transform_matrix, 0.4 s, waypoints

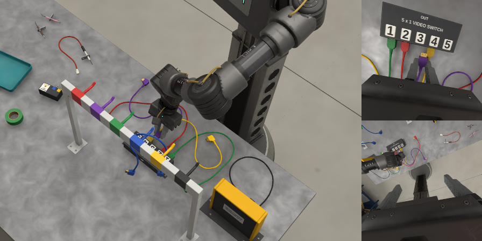R 368 -119 603, 0 0 -100, 0 -100 0, 110. L 459 84 44, 26 4 -97, 17 -99 0, 19. Camera 1080 838 1668, -37 -39 -84, -77 63 5
right matrix: 1.000 -0.001 -0.002 0.368 -0.001 -1.000 0.000 -0.119 -0.002 0.000 -1.000 0.603; gripper: 0.110
left matrix: 0.952 0.168 0.257 0.459 0.163 -0.986 0.041 0.084 0.260 0.003 -0.966 0.044; gripper: 0.019

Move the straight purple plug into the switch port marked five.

right matrix: 1.000 -0.001 -0.002 0.368 -0.001 -1.000 0.001 -0.120 -0.002 -0.001 -1.000 0.603
left matrix: 0.952 0.166 0.256 0.467 0.161 -0.986 0.041 0.039 0.259 0.002 -0.966 0.040; gripper: 0.000
